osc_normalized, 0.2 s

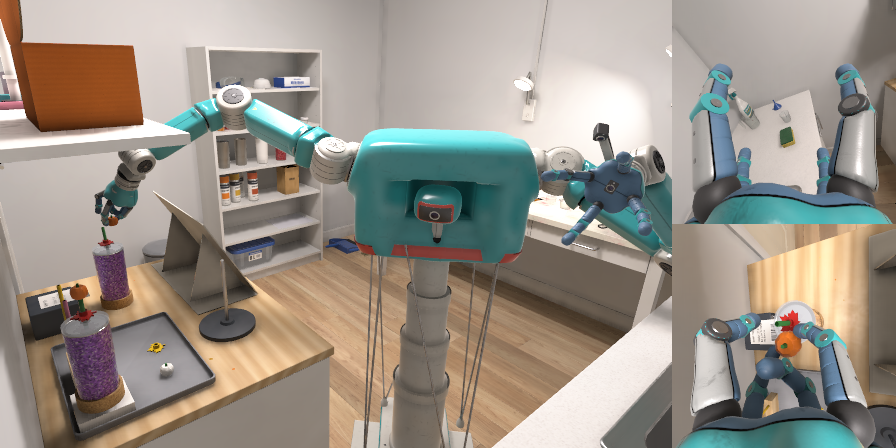R 109 -878 269, -8 -54 -84, 11 83 -55, 11, tips 0 -41 123, 23 0 126, 0 -17 79, -14 0 127. L 492 177 490, 79 -61 -7, -55 -76 34, 126, tips 0 73 123, 73 0 123, 0 -73 123, -73 0 123. Base. Camera 1153 -107 674, -93 -13 -34, -14 99 1

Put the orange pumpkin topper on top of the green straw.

[0.001, -0.135, -0.011, 0.000, 0.000, 0.000, 0.82, 0.000, 0.000, 0.000, 0.000, 0.000, 0.000, 0.000, 0.000, 0.000, 0.000, 0.000, 0.000, 0.000, 0.000, 0.000, 0.000, 0.000, 0.000, -1.00, 0.000, 0.000, 0.000, 0.000, 0.000, 0.000, 0.000, 0.000, 0.000, 0.000, 0.000, 0.000, 0.000, 0.000, 0.000]
